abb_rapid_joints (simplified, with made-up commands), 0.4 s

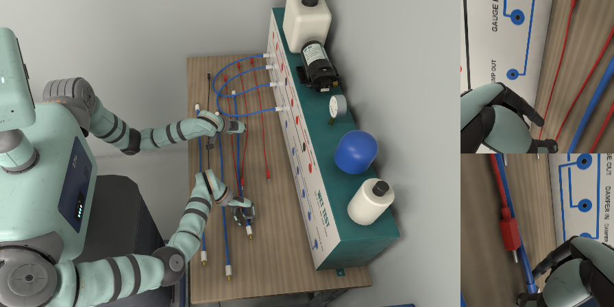R joints 57 -3 -71 60 35 -112 93, 495 27 13, 12 -56 -82, 99 14 5, 11, tips 13 23 104, 13 56 106, 6 37 62. L joints 13 14 3 105 9 -85 13, 498 378 68, 7 57 -82, -100 6 -5, 11, tips 13 -22 104, 13 -56 106, 6 -37 62. Torso joints 293. Base. Camera 408 -380 1011, 5 57 -82, 100 -8 0
T_ROB_R: MoveAbsJ [56.8,-2.7,-70.7,60.4,34.5,-112.0,93.4], v10, fine, tool0;
T_ROB_R: g_MoveTo 11.3;
T_ROB_R: Set_thumb [12.7,22.5,104.3];
T_ROB_R: Set_index [12.9,56.2,105.6];
T_ROB_R: Set_middle [5.5,36.6,61.9];
T_ROB_L: MoveAbsJ [13.4,13.6,3.0,105.2,9.0,-85.1,13.4], v10, fine, tool0;
T_ROB_L: g_MoveTo 11.5;
T_ROB_L: Set_thumb [12.6,-22.5,104.4];
T_ROB_L: Set_index [12.6,-56.3,105.6];
T_ROB_L: Set_middle [5.6,-36.8,62.1];
Set_torso [292.8];
Set_base [0.0,0.0,0.0];

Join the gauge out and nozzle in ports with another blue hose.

T_ROB_R: MoveAbsJ [56.9,-2.7,-70.7,60.3,34.5,-112.0,93.5], v10, fine, tool0;
T_ROB_R: g_MoveTo 0.0;
T_ROB_R: Set_thumb [12.5,30.5,104.5];
T_ROB_R: Set_index [13.9,45.0,105.8];
T_ROB_R: Set_middle [5.5,36.9,61.2];
T_ROB_L: Set_thumb [12.5,-22.5,104.5];
T_ROB_L: Set_index [12.4,-56.5,105.2];
T_ROB_L: Set_middle [5.5,-36.9,61.6];
